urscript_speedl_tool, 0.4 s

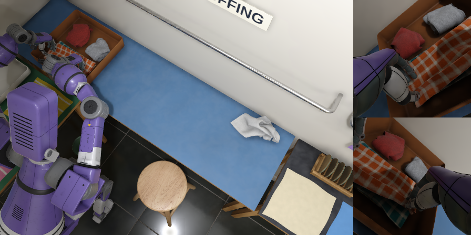R -494 1274 746, -2 100 -3, 46 4 89, 0, tips 15 41 126, 22 51 126, 4 50 126, -12 47 122. L -653 1280 856, -10 98 -14, -55 -18 -81, 30, tips 13 -24 124, 23 -69 127, 3 -69 126, -13 -67 121. Base. Camera 2126, 1 93 35, 100 -1 0

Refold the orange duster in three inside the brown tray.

speedl(in_tool([0.000, 0.000, 0.000, 0.00, 0.00, 0.00]), a=5) # right
rq_move(255) # right
set_thumb([0.000, 0.000, 0.000]) # right
set_index([0.000, 0.000, 0.000]) # right
set_middle([0.000, 0.000, 0.000]) # right
set_ring([0.000, 0.000, 0.000]) # right
speedl(in_tool([0.002, -0.001, 0.042, -0.20, 0.00, 0.00]), a=5) # left
rq_move(181) # left
set_thumb([0.002, -0.003, 0.000]) # left
set_index([-0.004, 0.004, -0.004]) # left
set_middle([0.003, 0.002, -0.004]) # left
set_ring([0.000, 0.000, 0.000]) # left
set_base([0.000, 0.000, 0.000])
